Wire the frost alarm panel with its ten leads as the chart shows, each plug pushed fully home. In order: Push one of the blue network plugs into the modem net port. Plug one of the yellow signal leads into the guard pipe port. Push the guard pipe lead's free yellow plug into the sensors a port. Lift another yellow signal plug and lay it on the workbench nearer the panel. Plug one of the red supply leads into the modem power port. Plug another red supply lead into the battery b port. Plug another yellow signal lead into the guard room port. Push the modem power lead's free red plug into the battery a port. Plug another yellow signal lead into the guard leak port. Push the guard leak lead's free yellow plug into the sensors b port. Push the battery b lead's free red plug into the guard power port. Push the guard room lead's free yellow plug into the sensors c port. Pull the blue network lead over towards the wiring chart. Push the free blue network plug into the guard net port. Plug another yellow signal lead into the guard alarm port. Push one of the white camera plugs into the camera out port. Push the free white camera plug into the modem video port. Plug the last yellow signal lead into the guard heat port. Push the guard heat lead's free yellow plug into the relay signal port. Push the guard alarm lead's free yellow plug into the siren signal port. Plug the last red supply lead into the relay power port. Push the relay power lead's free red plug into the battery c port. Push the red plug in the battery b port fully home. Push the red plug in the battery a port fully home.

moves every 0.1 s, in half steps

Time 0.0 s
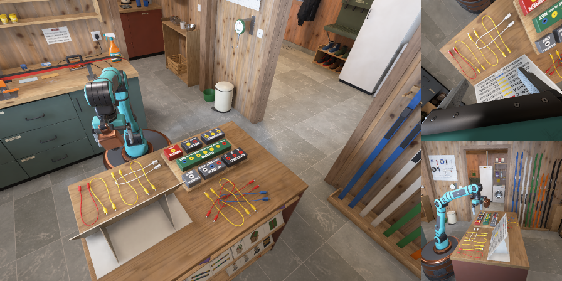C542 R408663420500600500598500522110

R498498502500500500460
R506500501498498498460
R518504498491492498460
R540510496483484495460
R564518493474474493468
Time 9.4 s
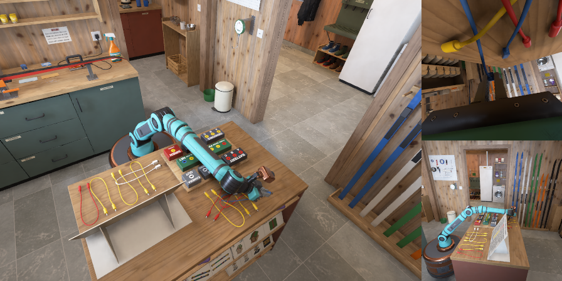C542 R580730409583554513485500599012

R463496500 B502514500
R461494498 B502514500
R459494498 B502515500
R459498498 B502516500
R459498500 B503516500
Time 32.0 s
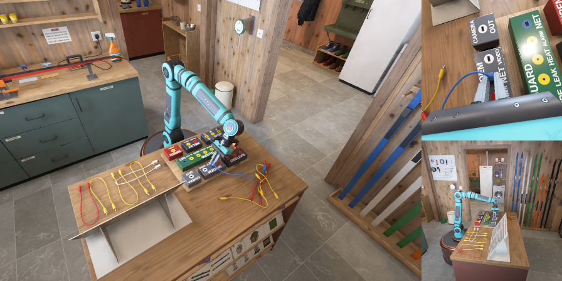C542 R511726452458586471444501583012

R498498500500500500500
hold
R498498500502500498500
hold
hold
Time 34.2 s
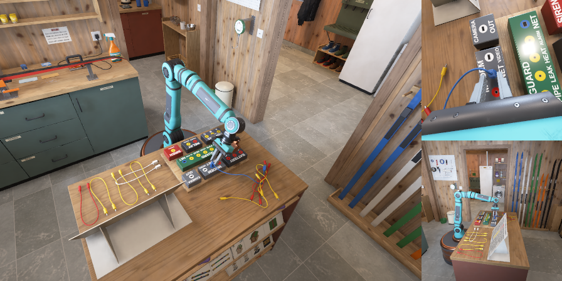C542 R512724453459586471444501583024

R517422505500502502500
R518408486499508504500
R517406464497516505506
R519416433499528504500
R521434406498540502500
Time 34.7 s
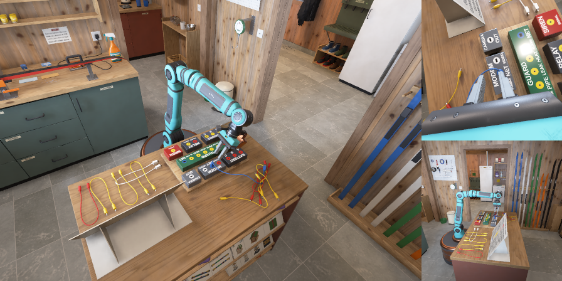C542 R517705447454585475453500588030

R525468384502548498500
R528502371503550493500
R528542371503544487500
R525572378505538483500
R520596393504526481500
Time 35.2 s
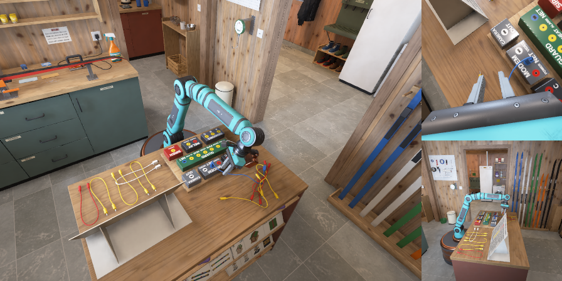C542 R523710422455589492482500598030

R514608411502516481500
R510602432501508484500
R506588450501504485500
R504562469
R501540484
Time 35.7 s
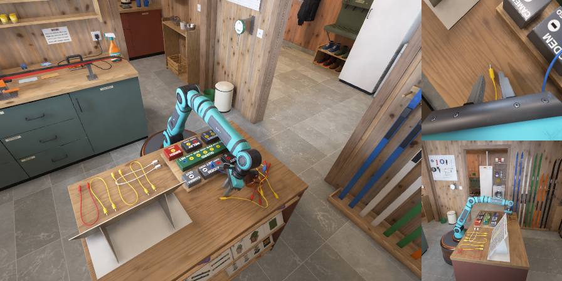C542 R526728409464593496488499599030

R499520494499500496500
hold
R498502500
R498500500
hold
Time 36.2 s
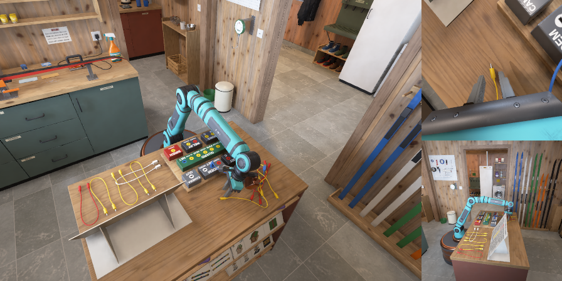C542 R526731409465594496488500599030

hold
hold
R498508502
R496522501
R496542501
R496554501
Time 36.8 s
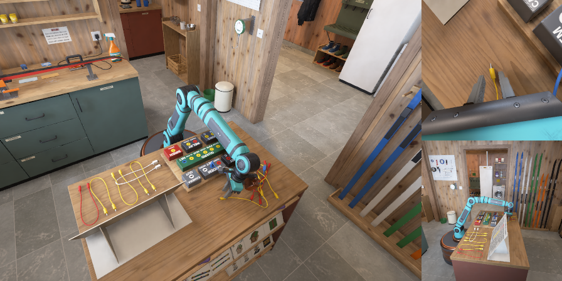C542 R526734409465594496488500599030

R496554501
R496544503498500500500
R496528503
R498514502
hold
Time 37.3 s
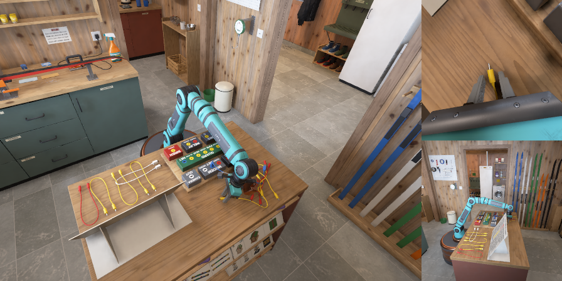C542 R525743409465593495488500599030

hold
hold
R498498500500500500470
hold
hold
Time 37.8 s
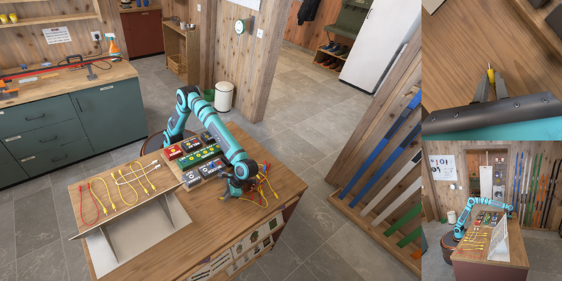C542 R525743409465593495488500599012

hold
R498492502
R498482502
R496464503
R496446501
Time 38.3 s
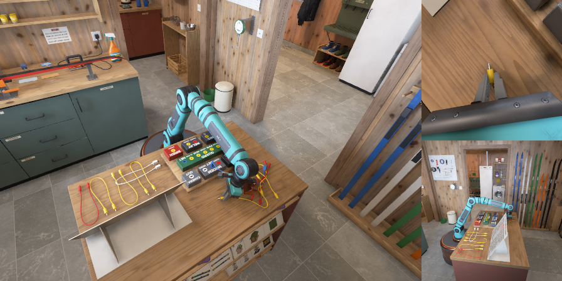C542 R525742409464593495488500599011

R496440501
R498446500
R498462502
hold
hold
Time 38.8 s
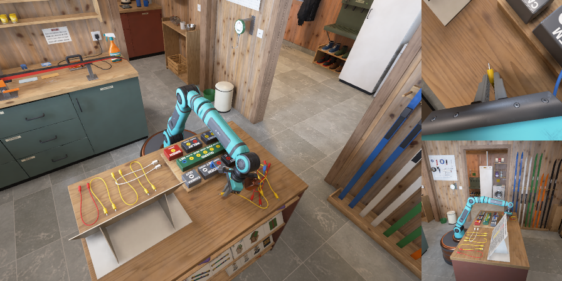C542 R525732409465593495488500599011

hold
R498496500
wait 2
R498492500
R498484502
R498470502502500498500
